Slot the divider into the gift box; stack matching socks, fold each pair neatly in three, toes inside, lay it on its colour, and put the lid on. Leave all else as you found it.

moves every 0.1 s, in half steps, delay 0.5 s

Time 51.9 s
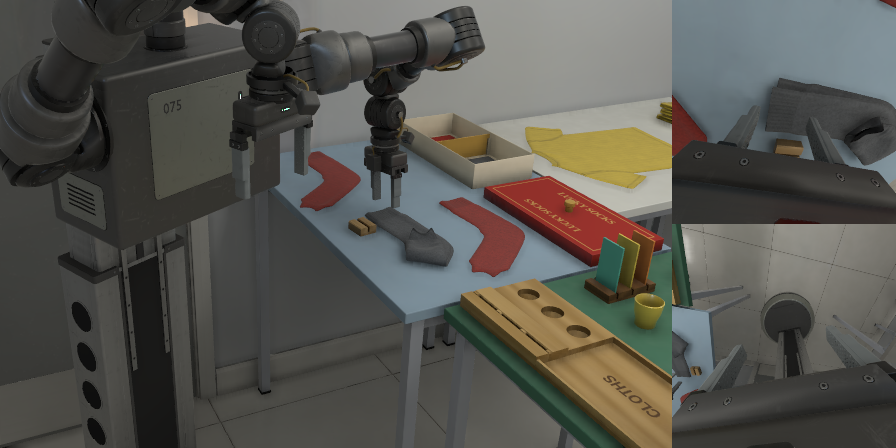C526 R483614518500600500436500423110e449533465 L538698689506599491554489417064e565591660

L512504481497500500461
L514502479
L512502481499500499490
L511500485499500499490
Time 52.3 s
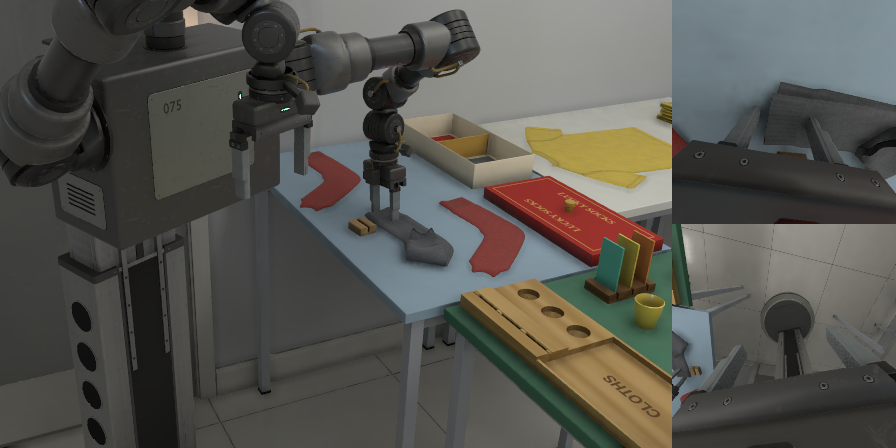C526 R483614518500600500436500423110e449533465 L538705689506599492555490417064e564593663

L511500485499500499490
L511502485500500500490
L509502486500500500490
L506500492500500500490
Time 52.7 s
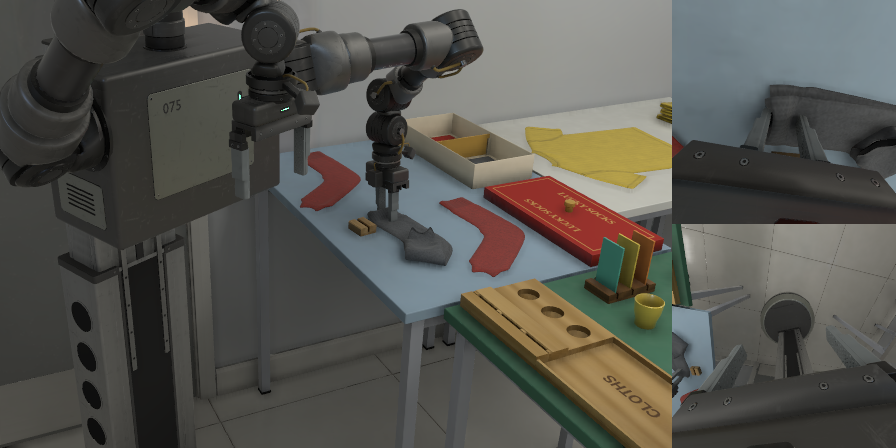C526 R483614518500600500436500423110e449533465 L539706686505599492554490417028e565593661

L503500494500500500490
L500502500501500501494
L499502501500498500494
L499502501500498500494
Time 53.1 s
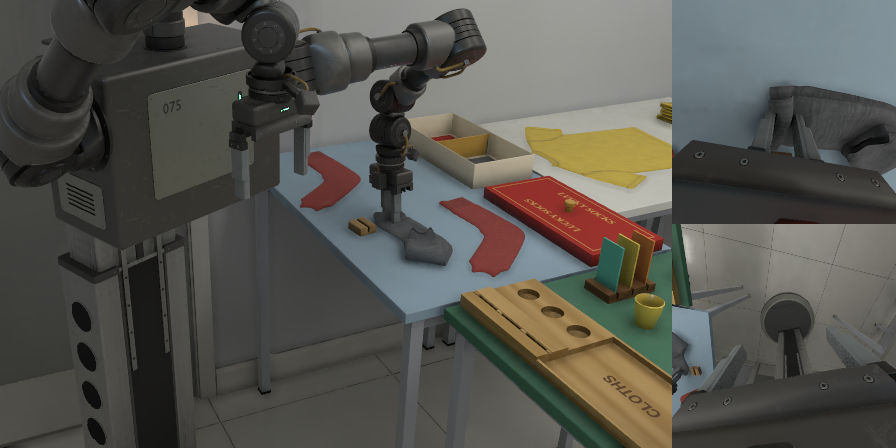C526 R483614518500600500436500423110e449533465 L541706683506599491554489417020e566592658

L499502501500500500495
hold
hold
L504478502506500503500
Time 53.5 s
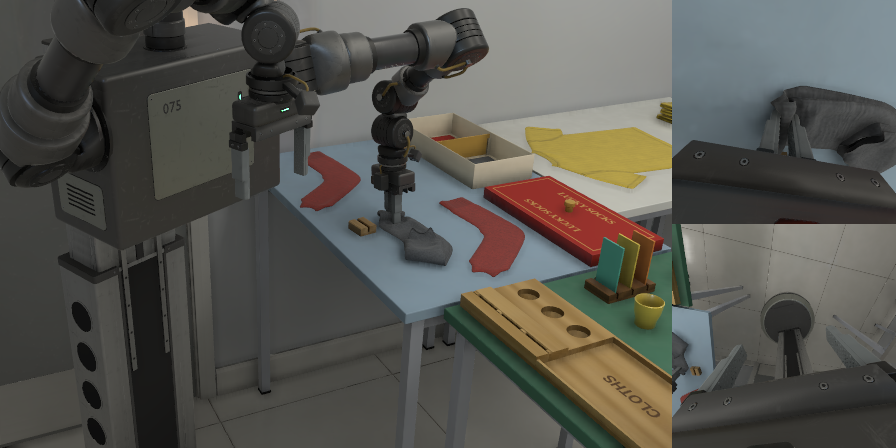C526 R483614518500600500436500423110e449533465 L542705682506599491554490417013e567592657

L510454499511500506500
L514432492511500506500
L516426482508502506500
L520424468507506505500
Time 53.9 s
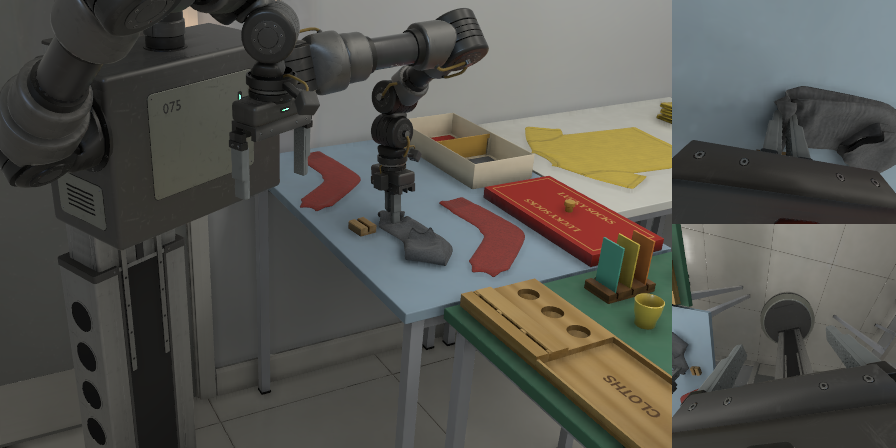C526 R483614518500600500436500423110e449533465 L542705682506599491554489417007e567592657

L525430453506512503500
L534444436507518505500
L541460424508524506500
L545474413511528506500
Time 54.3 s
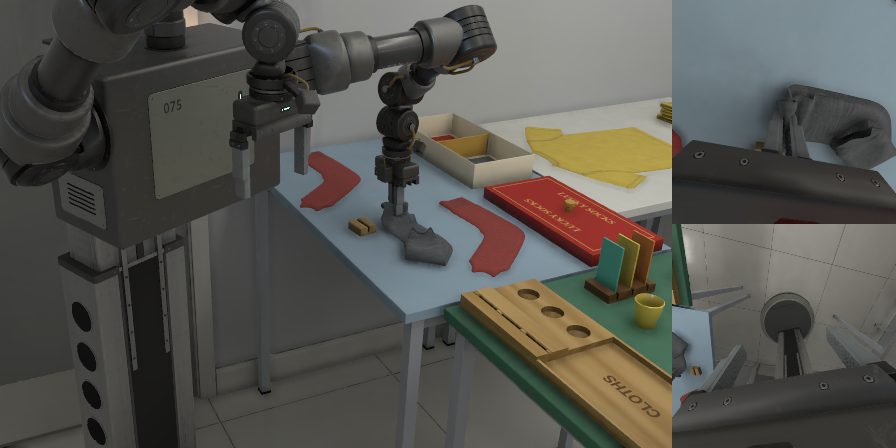C526 R483614518500600500436500423110e449533465 L544698681503600496555495416006e570587649

L542488410513532505490
L529508408517536506500
L515528410520538506500
L505546420515534505500
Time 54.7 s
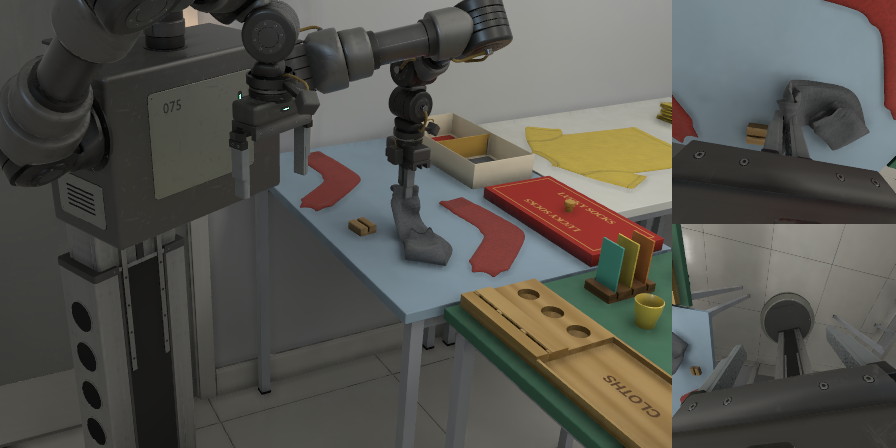C526 R483614518500600500436500423110e449533465 L548685673501600500549500413006e574578631

L502556431508528500500
L501556448503520500500
L502548463500512500515
L501530480500506500500
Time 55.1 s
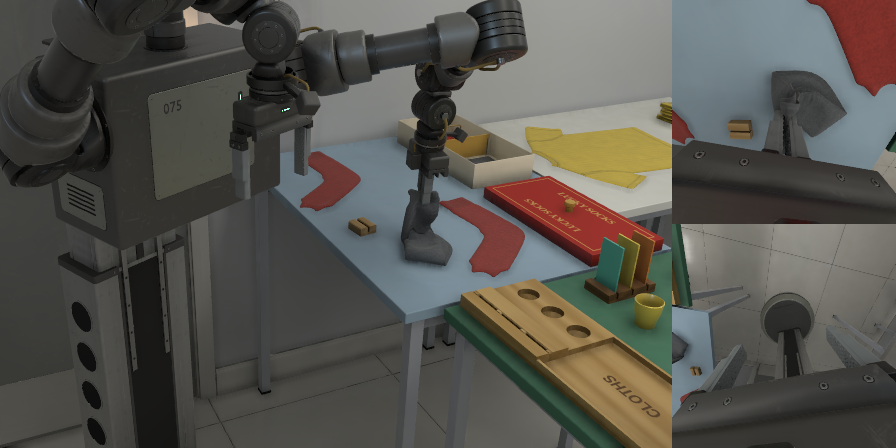C526 R483614518500600500436500423110e449533465 L556682656498600509529510405005e575577602

hold
hold
L499500496
L501506480494500500500
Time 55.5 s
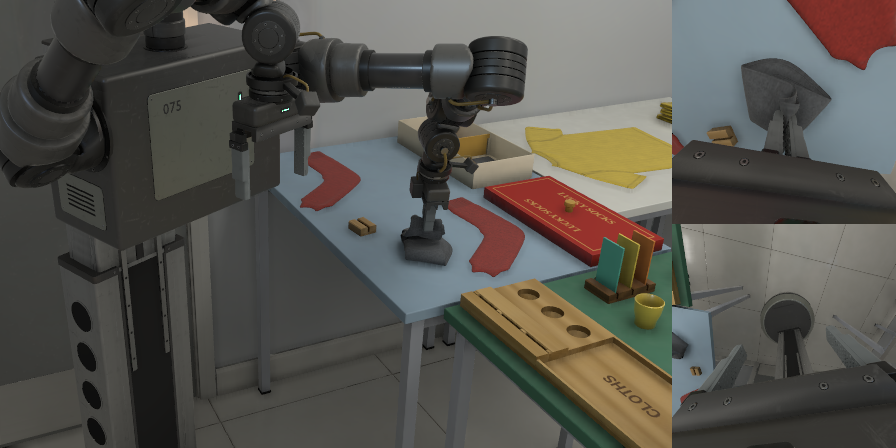C526 R483614518500600500436500423110e449533465 L557692642499598517510518402005e571589581

L503512462492500500500e495498488
L504512445e484492465
L504504434
L504486431497500500500
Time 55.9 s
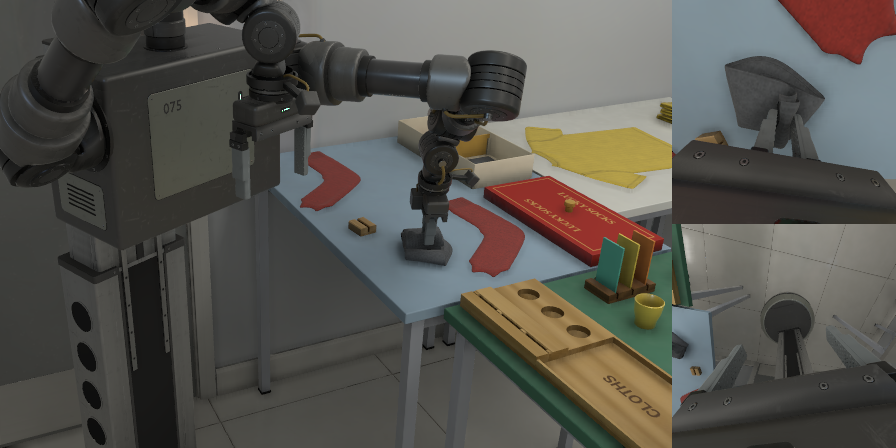C526 R483614518500600500436500423110e449533465 L557696639499598518508518402020e570593577

L503470435494500500500
L502456455490500498500
L502452476489500500500
L500464492492500500500
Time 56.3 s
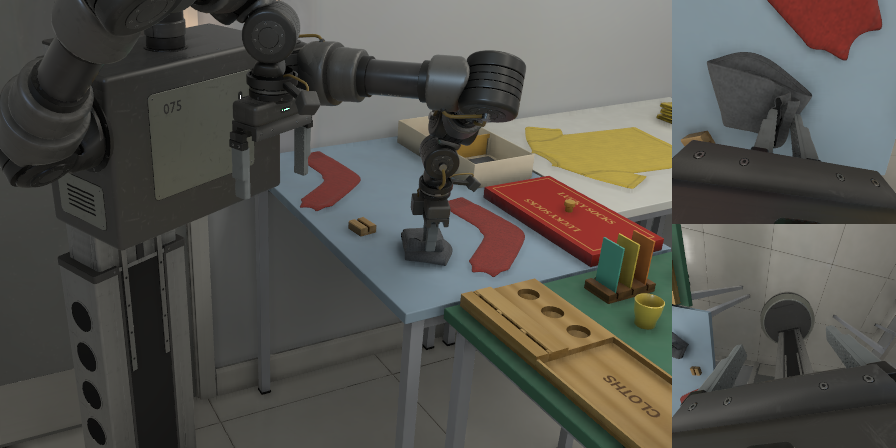C526 R483614518500600500436500423110e449534465 L557698633499599514508514401020e569592575

hold
hold
hold
hold
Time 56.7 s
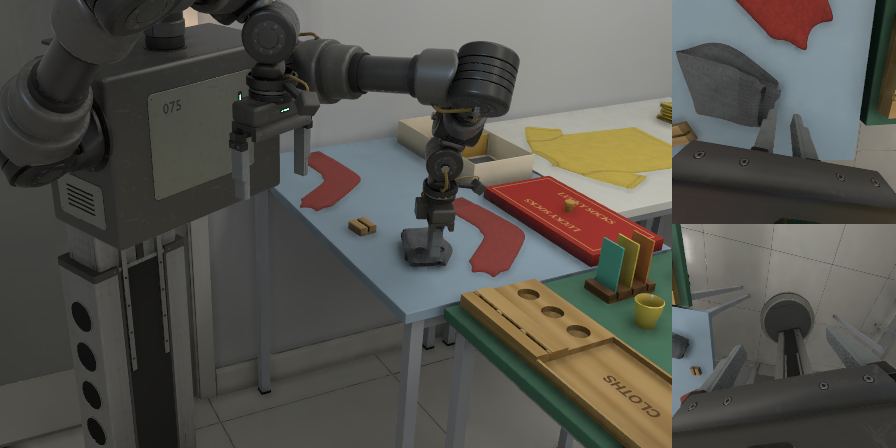C526 R483614517500600500436500423110e449533465 L558693621500599511508511401020e564585566

L489494524500504500525
L477490549500508500500
L460492583500512500500
L449496607500514500500e554498635
